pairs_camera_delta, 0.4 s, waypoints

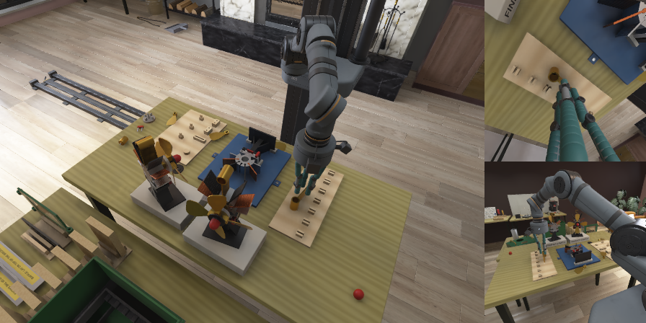R 182 80 860, -1 69 73, -77 -47 43, 21. Base. Camera 745, 1 -69 -73

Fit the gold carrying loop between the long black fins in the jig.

position x=-2 y=+17 z=+20 rotation rx=+0.0 ry=+0.0 rz=-0.2 | base forward=+0 left=+0 turn_left=+0.0
